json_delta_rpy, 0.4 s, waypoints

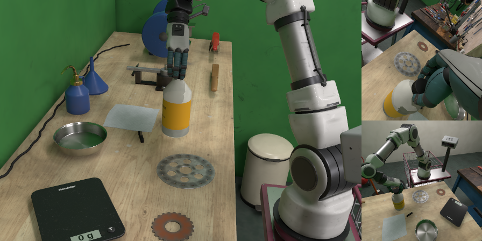R 628 -454 202, 0 0 -100, -9 100 0, 33, tips 15 22 124, 21 69 125, 3 71 125, -12 65 122. Camera 541 660 666, 6 -87 -49, -99 -10 6

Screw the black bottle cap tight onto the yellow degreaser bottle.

{"arm": {"position": {"x": 0.3, "y": 2.0, "z": -7.2}, "rotation": {"roll": 0.1, "pitch": 0.1, "yaw": -28.4}, "grip": 0.18, "thumb": {"thumb_x": 3.4, "thumb_y": 30.6, "thumb_z": -9.5}, "index": {"index_x": -1.0, "index_y": -18.0, "index_z": -5.0}, "middle": {"middle_x": 1.0, "middle_y": -8.5, "middle_z": -2.0}, "ring": {"ring_x": 0.0, "ring_y": 0.3, "ring_z": 0.0}}}
